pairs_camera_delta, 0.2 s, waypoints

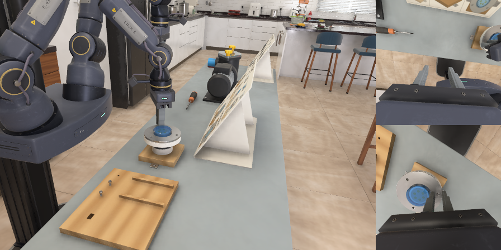R -93 -8 908, -5 90 43, -31 -43 85, 18. L -109 -255 1040, -5 90 43, -21 41 -89, 50. Base. Camera 486, 5 -90 -43

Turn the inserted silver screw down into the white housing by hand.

R: position x=+0 y=-1 z=-1 rotation rx=+0.1 ry=-0.4 rz=-0.2 grip=+5 | L: position x=+0 y=+0 z=+0 | base forward=+0 left=+0 turn_left=+0.0
